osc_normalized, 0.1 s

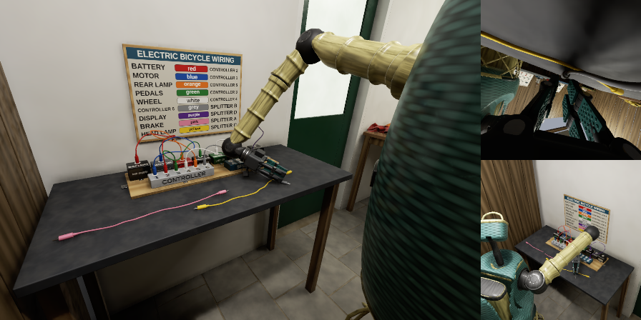R 516 -349 41, -91 -23 -35, 24 -97 0, 19. Base. Camera 194 378 408, 54 -75 -37, -80 -59 3

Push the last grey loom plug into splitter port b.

[0.000, 0.000, -0.015, 0.000, 0.000, 0.000, 0.67, 0.000, 0.000, 0.000]
